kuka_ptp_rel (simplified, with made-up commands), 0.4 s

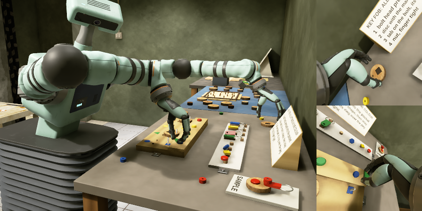R joints 115 64 -84 120 100 -110 141, 562 -143 852, 0 0 -100, 93 -38 0, 17, tips 13 24 105, 20 54 105, 5 53 105. L joints 104 46 -70 37 105 -65 21, 810 255 837, 0 0 -100, -98 19 0, 61, tips 12 -3 104, 20 -76 105, 5 -76 105. Torso joints 91. Base. Camera 776 -846 1118, -36 91 -23, 93 37 1

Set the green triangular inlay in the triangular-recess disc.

R: PTP_REL {A1 -6.24, A2 5.05, A3 9.72, A4 3.30, A5 -6.24, A6 14.35, A7 -31.17}
R: GRIP(13.4)
L: PTP_REL {A1 -0.01, A2 -0.08, A3 0.03, A4 -0.18, A5 0.04, A6 0.00, A7 -0.12}
L: GRIP(60.8)
